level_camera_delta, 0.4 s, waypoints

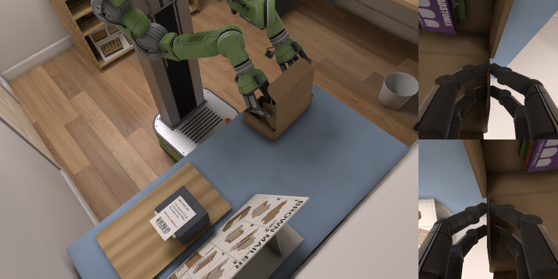R 117 809 587, 44 73 -52, 78 -1 63, 0, tips 18 -7 146, 18 6 146, -18 7 147, -18 -6 146. L 251 809 721, 52 73 -44, 64 1 77, 0, tips 18 7 146, 18 -6 146, -18 -7 146, -18 6 146. Base. Camera 939, -8 85 52, 100 9 0

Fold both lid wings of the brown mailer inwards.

R486516514474501475500t500516491i500477486m500474485r500526485 L486517514475499475500t500484491i500523487m500524486r500477487 B500500500
